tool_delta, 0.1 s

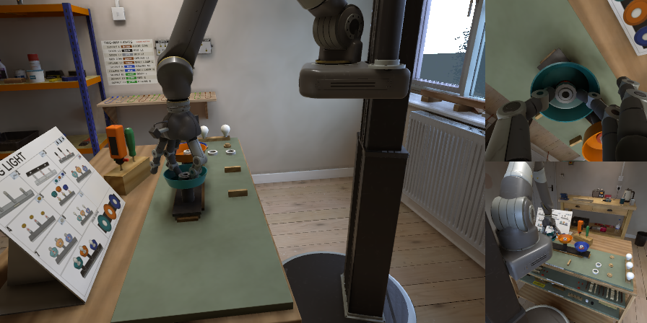R -174 343 838, 0 100 0, -81 0 59, 37, tips 0 -32 176, 30 99 175, 0 28 178, -30 99 175. Base. Camera 476, -1 35 94, 100 3 0

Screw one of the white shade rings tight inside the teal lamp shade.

R500500499500500486505t500497500i500500500m500503500r500500500 B500500500
